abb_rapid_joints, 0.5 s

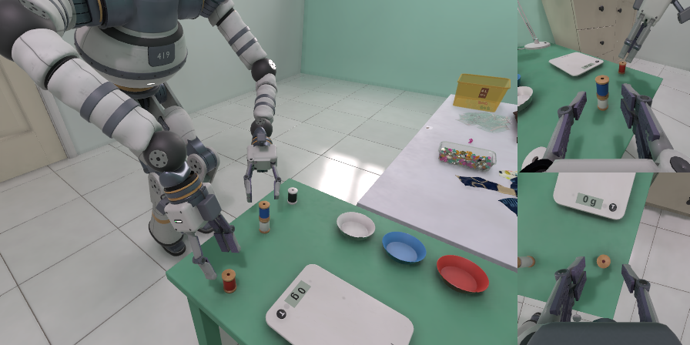R joints 118 36 48 71 -86 -29 24, 575 -272 506, 33 9 -94, 26 -97 0, 60. L joints 63 23 104 78 -53 7 95, 504 -51 501, 60 -72 -34, -77 -64 0, 57. Torso joints 303. Camera 886 -509 945, -55 64 -54, 77 64 -2
T_ROB_R: MoveAbsJ [118.2,35.7,47.5,71.2,-86.1,-29.1,24.2], vmax, fine, tool0;
T_ROB_R: g_MoveTo 60.1;
T_ROB_L: MoveAbsJ [63.2,23.2,104.3,77.5,-53.0,6.7,95.3], vmax, fine, tool0;
T_ROB_L: g_MoveTo 57.0;
Set_torso [303.3];

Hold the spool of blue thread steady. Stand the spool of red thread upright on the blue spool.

T_ROB_R: MoveAbsJ [107.2,30.1,54.3,55.9,-80.2,-28.9,13.4], vmax, fine, tool0;
T_ROB_R: g_MoveTo 46.1;
T_ROB_L: MoveAbsJ [59.3,10.1,117.8,61.0,-60.0,-3.8,90.3], vmax, fine, tool0;
T_ROB_L: g_MoveTo 46.0;
Set_torso [305.2];
